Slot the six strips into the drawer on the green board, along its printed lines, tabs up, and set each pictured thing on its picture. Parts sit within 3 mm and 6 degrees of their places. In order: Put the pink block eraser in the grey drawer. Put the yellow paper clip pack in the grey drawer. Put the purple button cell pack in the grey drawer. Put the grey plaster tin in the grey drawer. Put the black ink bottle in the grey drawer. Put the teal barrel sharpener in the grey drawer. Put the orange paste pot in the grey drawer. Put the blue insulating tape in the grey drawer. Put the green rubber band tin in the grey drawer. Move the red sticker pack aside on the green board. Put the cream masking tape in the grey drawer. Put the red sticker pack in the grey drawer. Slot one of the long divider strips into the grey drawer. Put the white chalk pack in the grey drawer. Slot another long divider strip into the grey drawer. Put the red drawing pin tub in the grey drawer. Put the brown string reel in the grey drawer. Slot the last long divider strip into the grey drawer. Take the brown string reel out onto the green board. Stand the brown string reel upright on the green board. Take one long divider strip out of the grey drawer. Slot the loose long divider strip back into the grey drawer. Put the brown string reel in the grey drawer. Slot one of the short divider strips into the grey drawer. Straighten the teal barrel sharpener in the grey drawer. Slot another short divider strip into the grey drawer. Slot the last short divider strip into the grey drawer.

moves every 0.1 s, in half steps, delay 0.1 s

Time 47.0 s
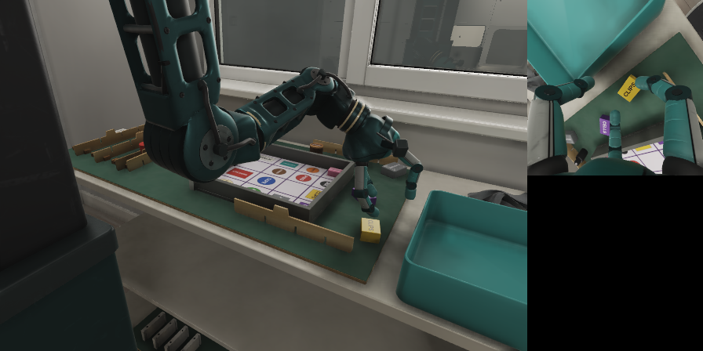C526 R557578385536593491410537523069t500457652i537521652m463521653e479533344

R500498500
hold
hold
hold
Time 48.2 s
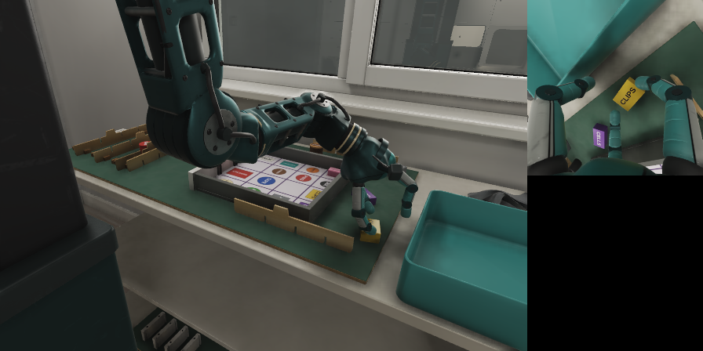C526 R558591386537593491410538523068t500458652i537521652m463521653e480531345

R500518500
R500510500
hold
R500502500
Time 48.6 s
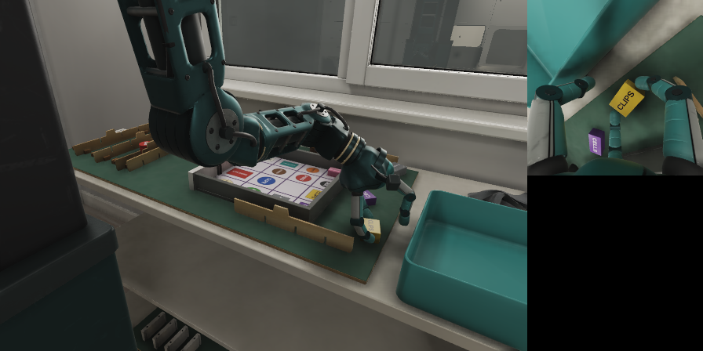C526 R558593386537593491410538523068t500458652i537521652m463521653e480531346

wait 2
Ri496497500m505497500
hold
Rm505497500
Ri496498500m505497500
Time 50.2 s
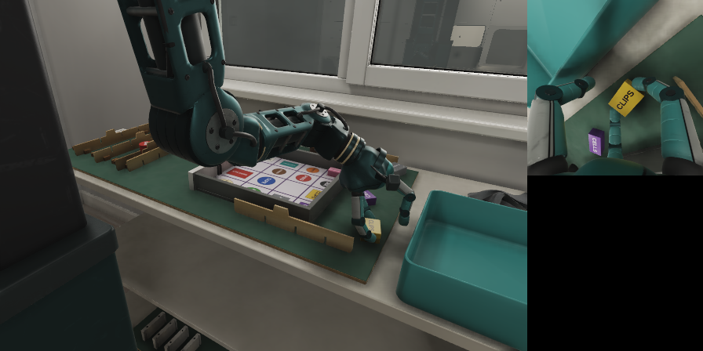C526 R558593386537593491410538523060t500458652i533519654m470517653e480531346

R500490500
R500474498498500500500
R500456498
R500432500
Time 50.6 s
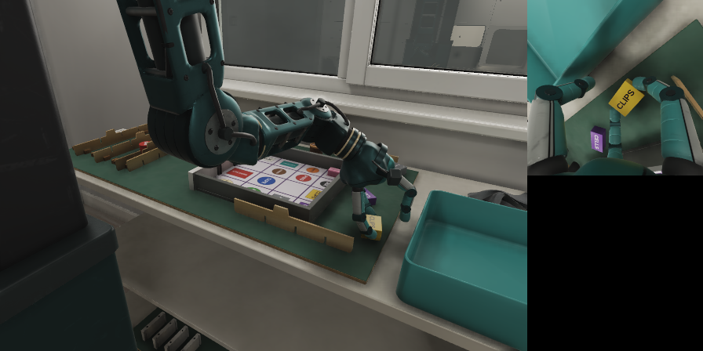C526 R558588386537593491410538523060t500458652i534519655m471517653e480531345

R499418504500502500500
R489430532500508500500
R475456562500514502500
R464486586501518504500
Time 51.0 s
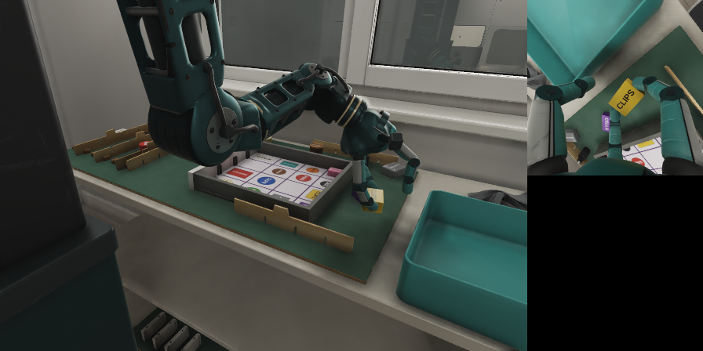C526 R555575392536593489411538527060t500458652i534519655m471517653e481531349

R455504594501520504500
R448508597500522502500
R443504591500522500500
R440508586500520498500
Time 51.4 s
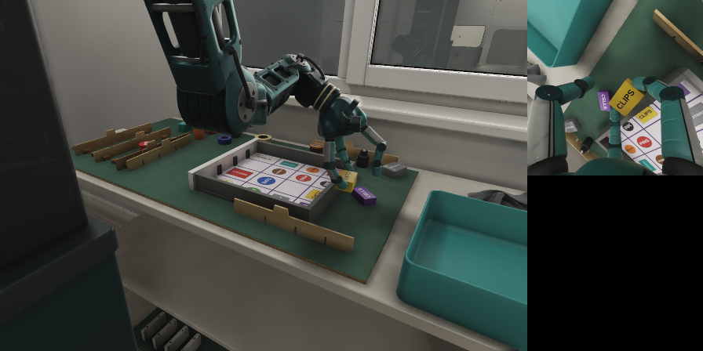C526 R545576411533593484416537540060t500458652i534519655m471517653e485525366

R442514573500518498500
R457514551500512500500
R476512530500508500500
R492508511
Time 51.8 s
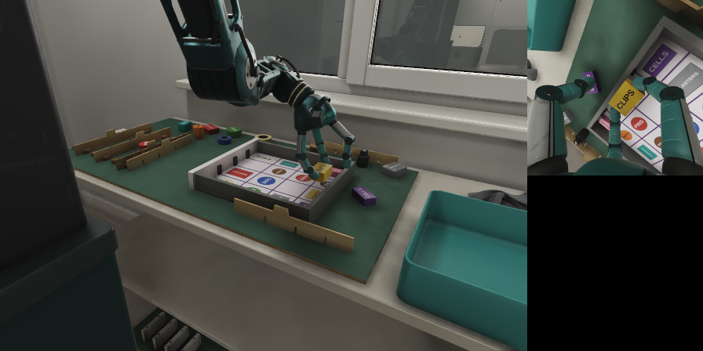C526 R536578422533592480421539548060t500458652i534519655m471517653e485519380

hold
R500500498
hold
R500502500
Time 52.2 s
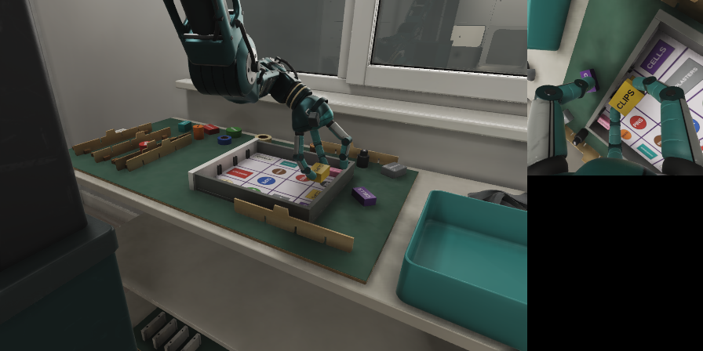C526 R536579422533592480421538548060t500458652i534519655m471517653e485518380

R500510502500498502500
R501520506
R501534506500498500500
R499546506500498500500
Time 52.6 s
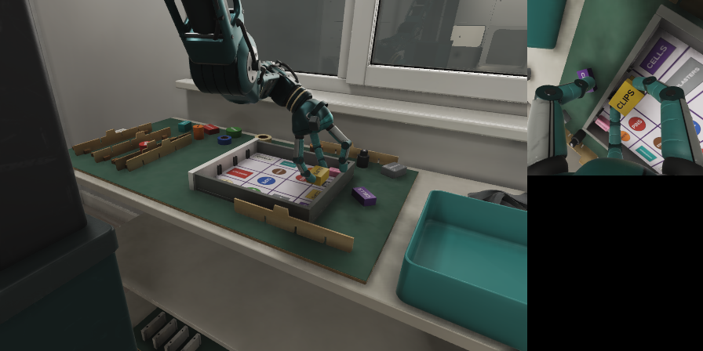C526 R536583423532593481421538548060t500458652i534519655m471517653e485517382

R499548504
R498540502
R500526500
R500514500
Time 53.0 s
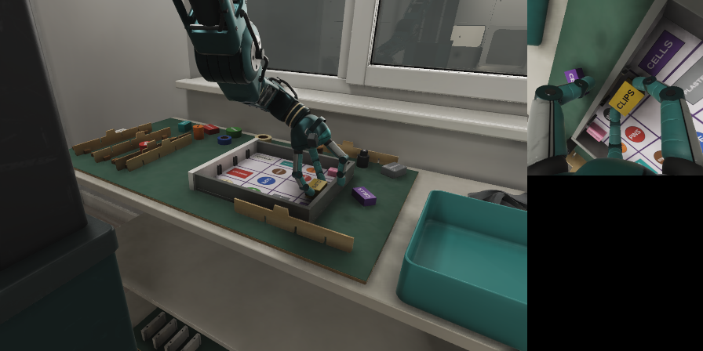C526 R536591424533593481420538547060t500458652i534519655m471517653e487514387

hold
hold
hold
R500504500i497498500m503498499
Ri499500500m500500501
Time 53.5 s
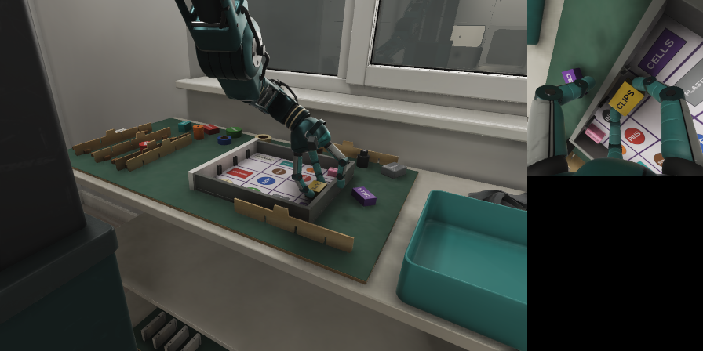C526 R536591424532593481420538547060t500458652i533519654m471517653e487513387

Rt500499500i501501500m499500500
Rt500498500i502501500m499501500
Rt500497500i502501500m498501500
Rt500499500
Rt500501500m499501500
Rt500503500i502501499m498501499
Rt500503500m496502499
Ri501501498
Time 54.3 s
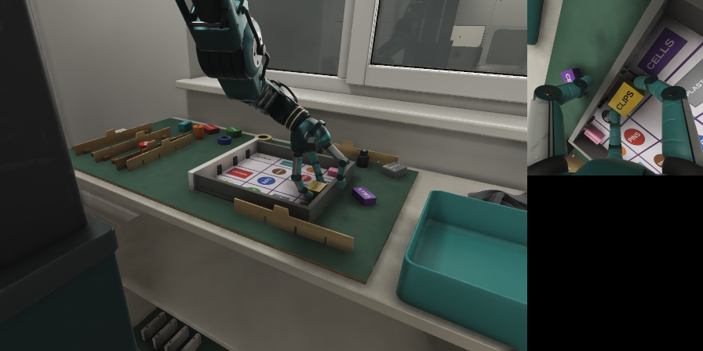C526 R536592424532593481420538547065t500457652i536521654m468519653e487513387

Ri500500499
hold
R500496500i499500500
R500492500
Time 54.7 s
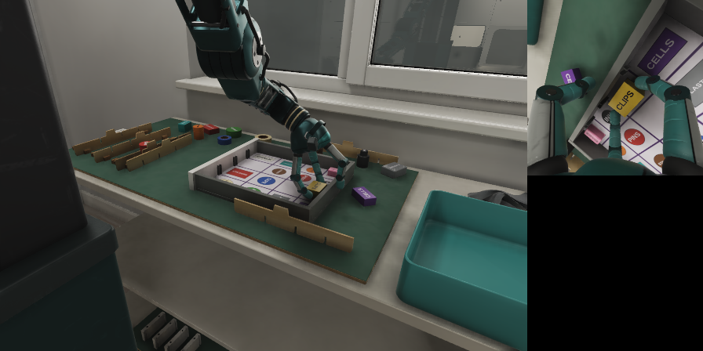C526 R536591424532593481420538547066t500458652i537521653m465520652e487513387

R500478500
R500460500
R510446500505498505500
R524444500512492514500
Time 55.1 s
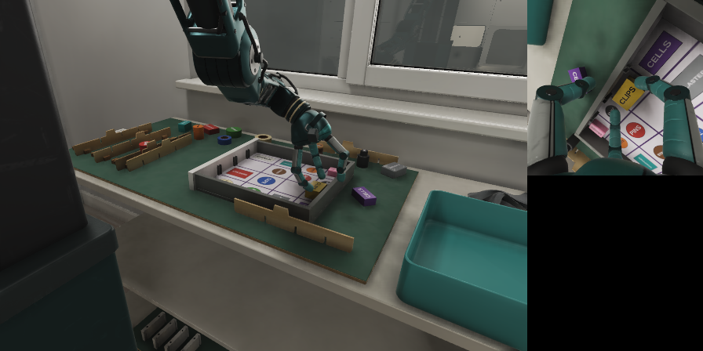C526 R536584424531593482419536547066t500458652i536521653m464521652e486517382

R549458501525484529500
R575480501540474540500
R591496500553468543500
R590506497556468538500
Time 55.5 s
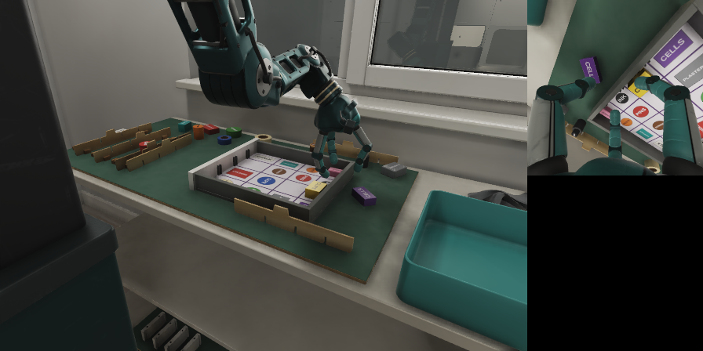C526 R549579425507599510407503538066t500459652i536521653m464521652e493522370

R574506497551474527500
R552506496539484514500
R526504500523492507500
R510504500
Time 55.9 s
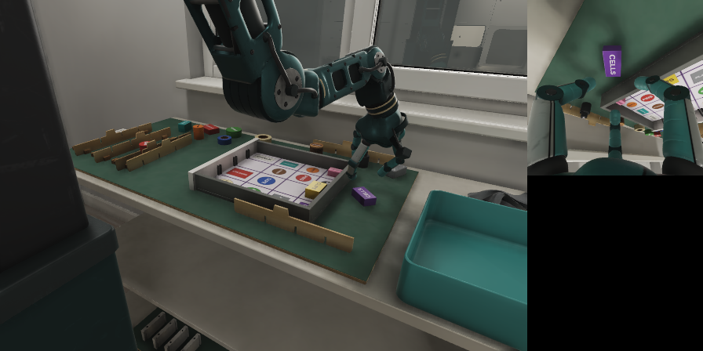C526 R560580425491593536404482523066t500459652i536521653m464521652e500523363

hold
R500502500500500500500
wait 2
Rt500505500i495497499m504498500
R498504500
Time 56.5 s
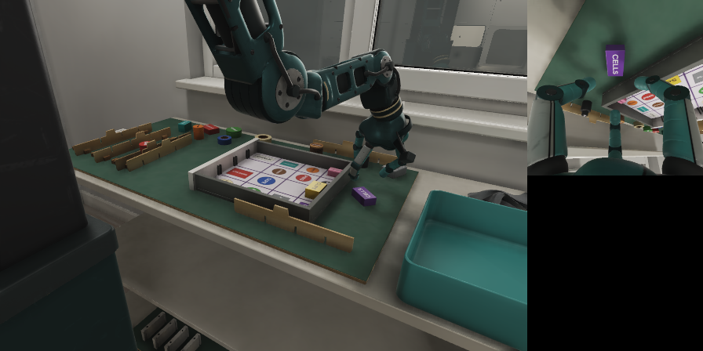C526 R560580425490592537404481522066t500459652i536521653m464520652e501522363

R498508500t500505500i495497500m504498500
R500510500500498500500t500505500i496498500m504498500
R500512498t500505500i496498500m504498500
R500512498t500501500i498499500m502499500
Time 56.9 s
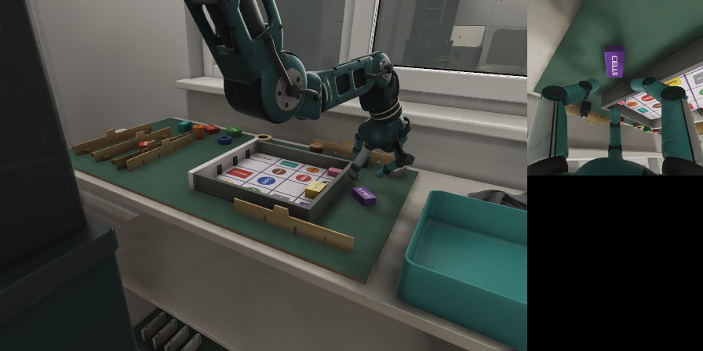C526 R560582425490592537404481521053t500466652i530517652m469518652e501522363

R500512498t500505499i493496498m507496498
R500512500t500501500i499499500m501499500
R500512500500498500500t500505499i495497499m505497499
R500516500t500499501i502501501m498501501
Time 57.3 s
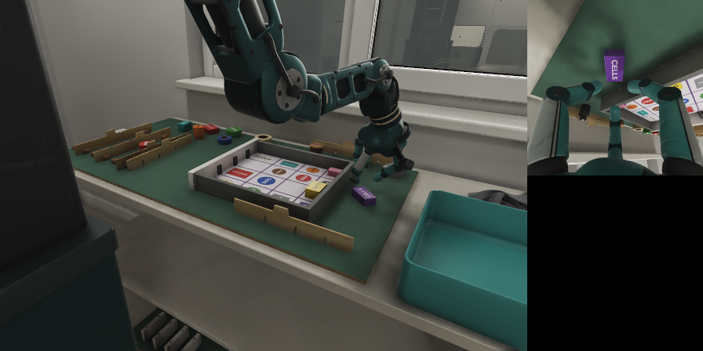C526 R560585425490592537404481521044t500469652i526515652m474515652e501522363

R502528500
R500540500
R500540500
R500532500t500499500
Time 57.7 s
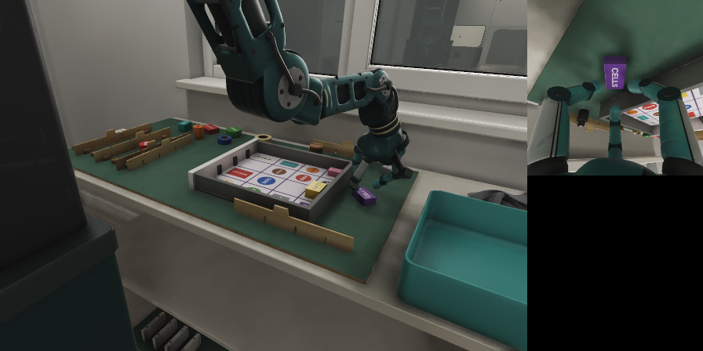C526 R560591425489592537404481520046t500469653i527516652m472516652e502522363

R500522500
R500512500
R500506500
hold
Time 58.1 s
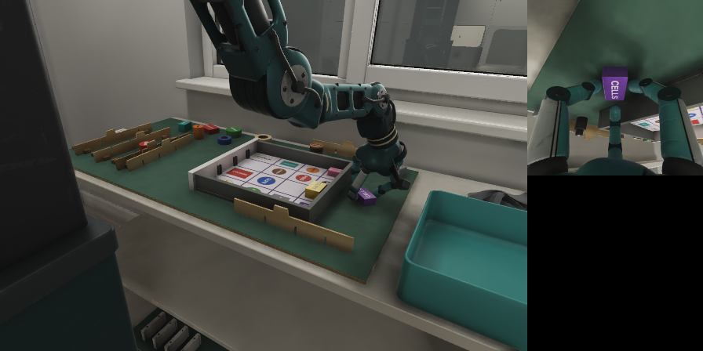C526 R560595425489592537404481520047t500468653i527516652m472516652e502521364

hold
hold
Rt500505500i497498501
hold
hold
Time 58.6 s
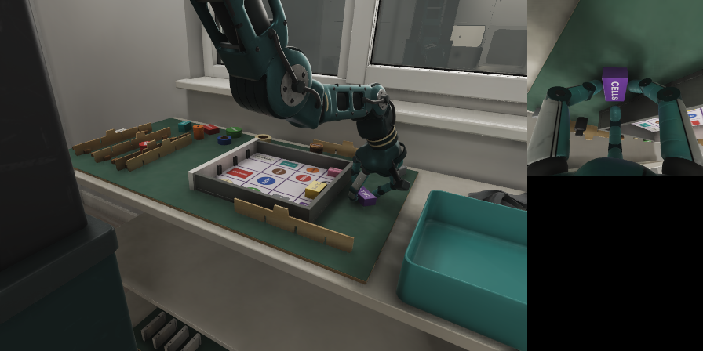C526 R560595425489592537404481520043t500472653i526515653m472516652e502521364

Ri497498501
Ri497498501
Ri497498501
Ri496498500
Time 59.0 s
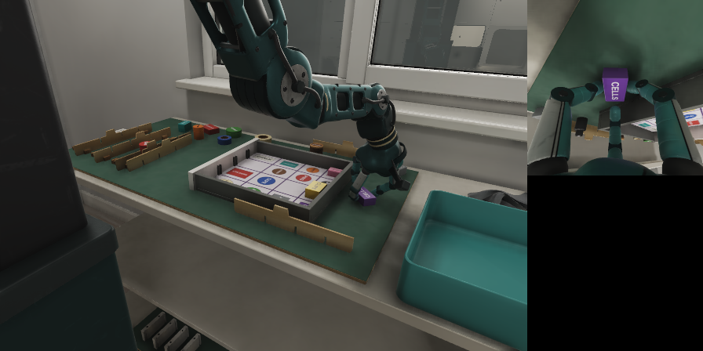C526 R560595425489592537404481520041t500472653i523513654m472516652e502521364

Rt500500499i496498500
Rt500501499i495497499
Ri496498499
Rt500503499
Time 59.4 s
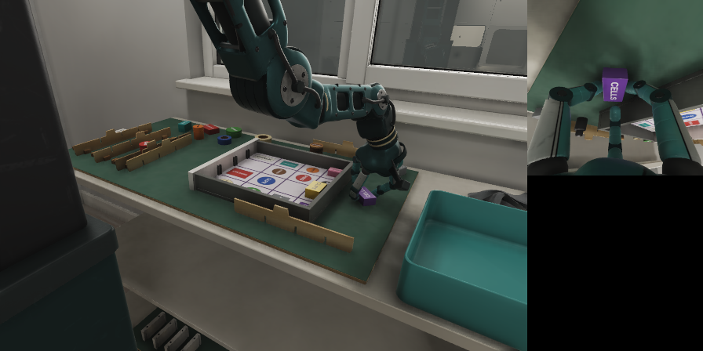C526 R560595425489592537404481520040t500471652i521512655m472516652e502521364

Rt500504499
R500498500t500505499
R500494500
R500488500
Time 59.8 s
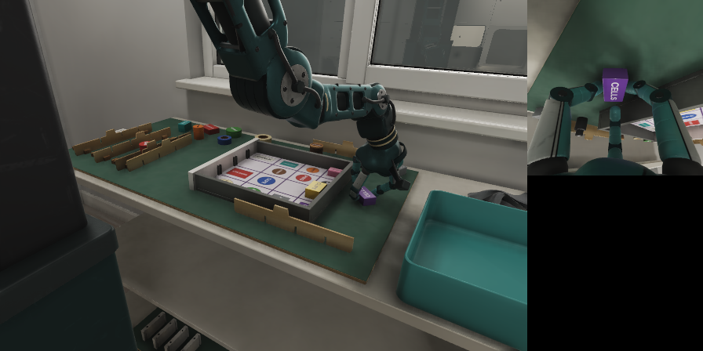C526 R560595425489592537404481520039t500473652i522512655m472516652e502521364

R500476500
R500458502498502500500
R500436502
R492422501498504500500
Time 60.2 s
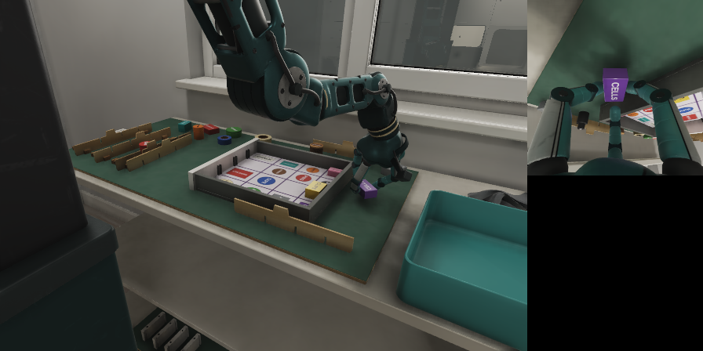C526 R560586425490593536404481522039t500473652i522513655m472516652e501522363

R457436496496520501500
R420460492492540501500
R395482487492552501500
R390492482494556499500
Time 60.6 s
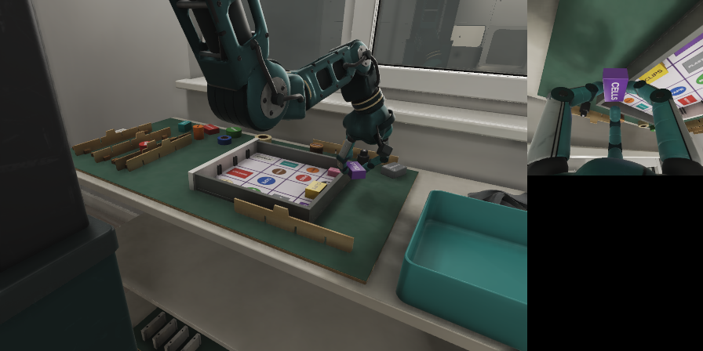C526 R547577424498594534412482544039t500473652i522513655m472516652e492526360

R391500476498558498500
R397504471502558498500
R404510466504556499500
R414516466506550499500
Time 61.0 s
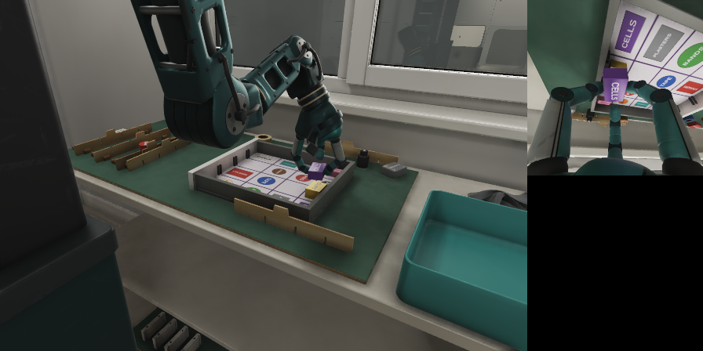C526 R524577417515593532439483578039t500473652i522513655m472516652e480530353

R440518475506536499500
R465516485504522499500
R487510494
hold
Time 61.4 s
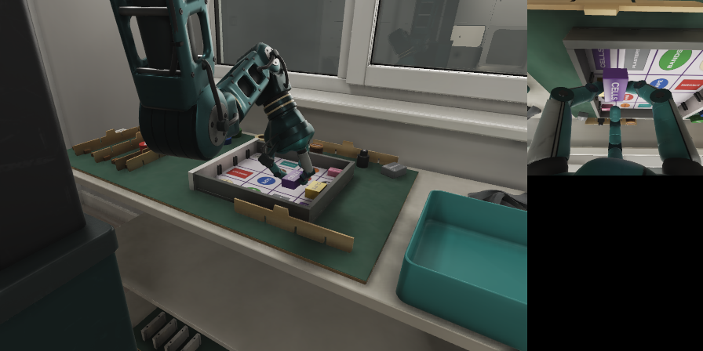C526 R518580414521592532450481585039t500473652i522513655m472516652e476531348

hold
hold
R498510500
R496522499500498500500
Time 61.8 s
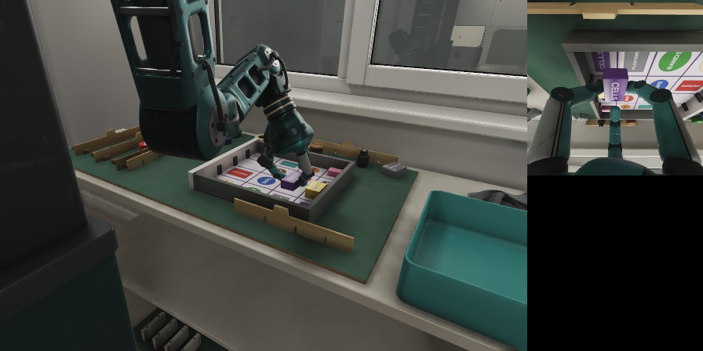C526 R518580414520592532450481585039t500473652i522513655m472516652e476531348

R496540499502496500500
R498550498
R500548498
R500540498
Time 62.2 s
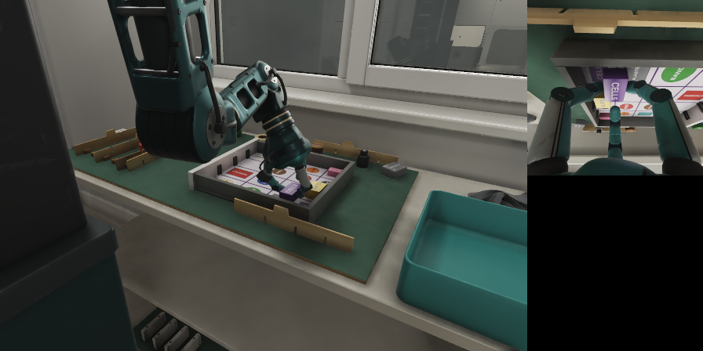C526 R517589414520592534449481584039t500473652i522513655m472516652e476531347

R500526498
R500516500
hold
hold
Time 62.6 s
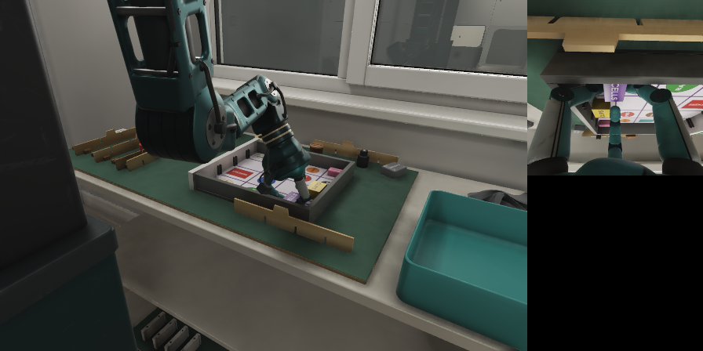C526 R517593414520592534449481584039t500473652i522512655m472516652e476531347

hold
hold
Rt500499500i498499499
Rt500501500i500500501
Rt500499500i501501500m499501500
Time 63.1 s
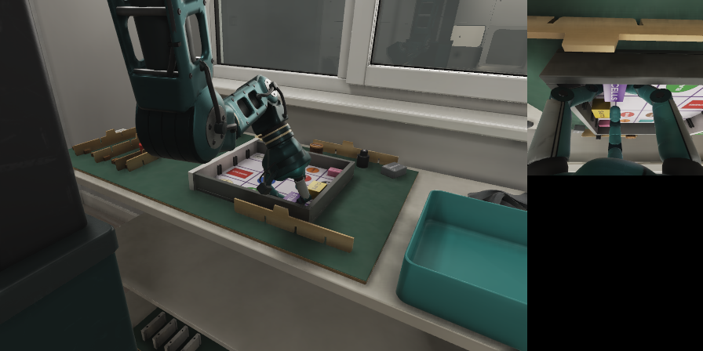C526 R517593414520592534449481584041t500472653i522513655m472516652e476531347

Rt500499500i502501500m498501500
Rt500498500i502501499m497502500
Rt500497500i503502500m497502500
Rt500497500i503502500m498501500
Rt500499500m501500500
Ri503502500m502499500
Rm504498500
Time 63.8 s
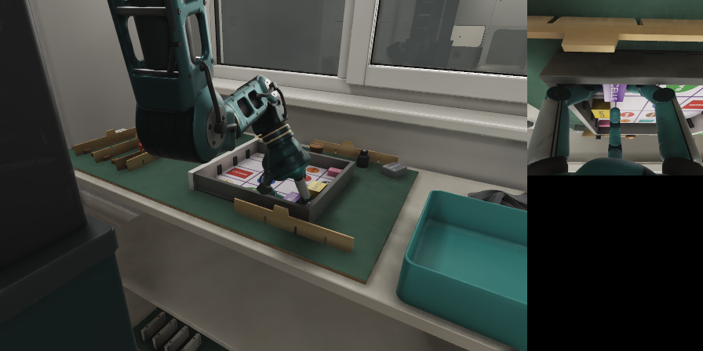C526 R517593414520592534449481584047t500469653i526515654m470517652e476531347

hold
Ri502501500
hold
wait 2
R500496500
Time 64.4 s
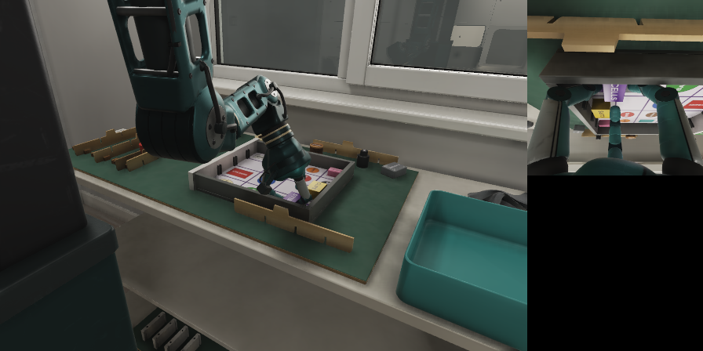C526 R517593414520592534449481584046t500469653i527515654m473516652e476531347

R500486500
R500474500
R500460500i502501499
R498448500i501501499
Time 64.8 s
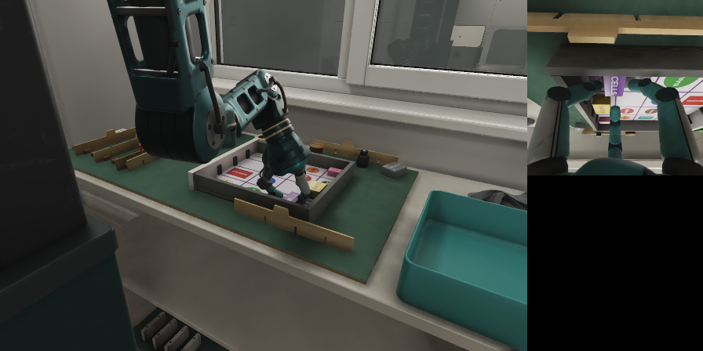C526 R517588414520592534449481584046t500469653i528516654m473516652e476531347

R498450500i500500499
R500464500
R502482500
R500492500i499500499
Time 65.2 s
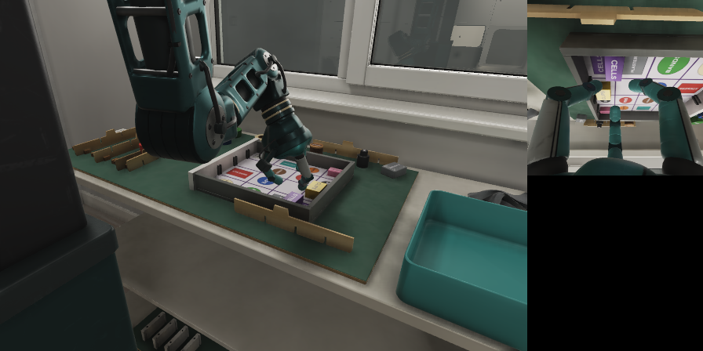C526 R517580414520592534449481584047t500469653i528516653m473516652e476531347

hold
hold
hold
R498496502496490499500t500506500i495497500m504497500
R496492503489476496500t500512500i490494500m509495500
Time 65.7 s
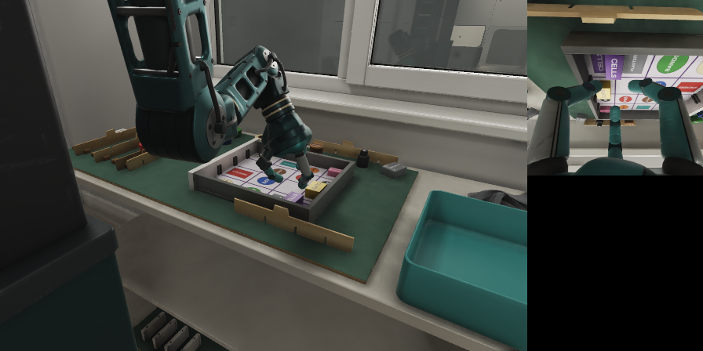C526 R517580414519592533447482583044t500470653i526515652m473515652e476531347

R493488505479456493500t500513500i490494500m510494500
R489488508470440490500t500511500i490494500m510494500
R485492510464430491500i496497500m504497500
R485498508465426493500i496497500m505497500
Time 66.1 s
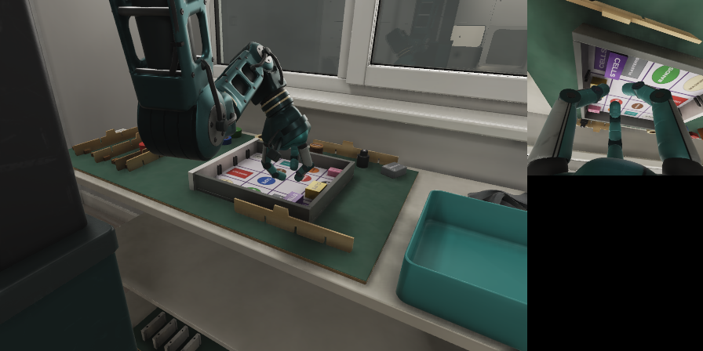C526 R515578415515596524423496563019t500484653i516509653m484509653e476531349

R485504508467424497500t500503499i497498499m503498499
R485506508468424501500t500506497i493496496m507496496
R483504509468422503500t500499500i499499500m501499500
R485504506470422504500t500498501
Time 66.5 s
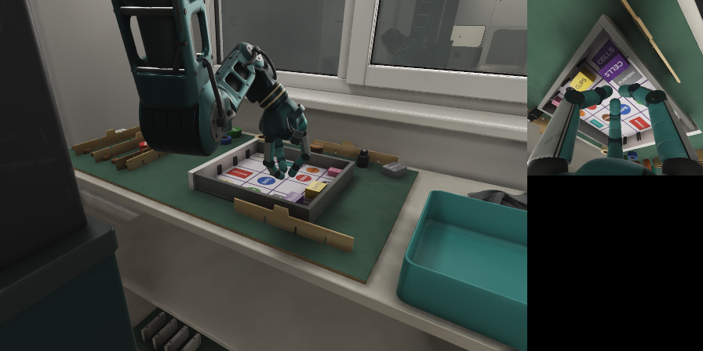C526 R512579416508599506401507514007t500489651i511506650m489506650e475531351

R485510506473424508500
R487516506475428510500
R491518505481448509500
R496520501491472505500
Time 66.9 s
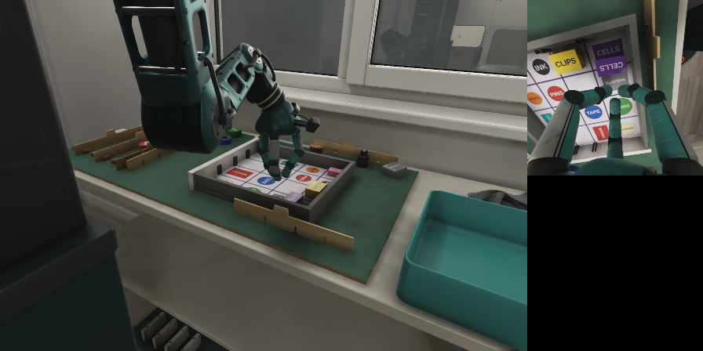C526 R508581417504599490408500462012t500486653i512507652m487507652e476530352

R498514500496490503500
hold
hold
hold
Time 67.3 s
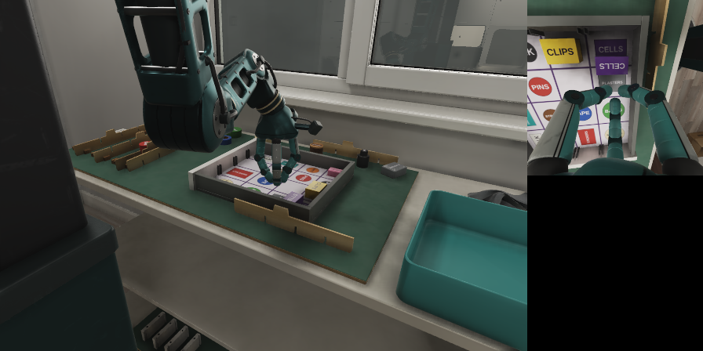C526 R508584417503599487411497455012t500486653i512507652m487507652e476530353

R500510500
R502522502500498502500
R502536500
R502542500
R504540497
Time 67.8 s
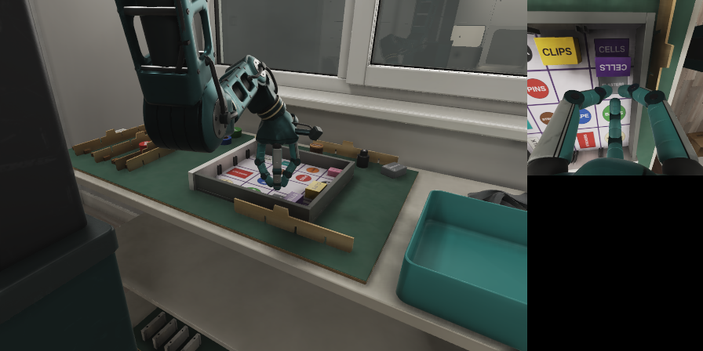C526 R508589417502599487411496454012t500486653i512507652m487507652e476530352

R509530495
R515516490
R518506487
R520500487
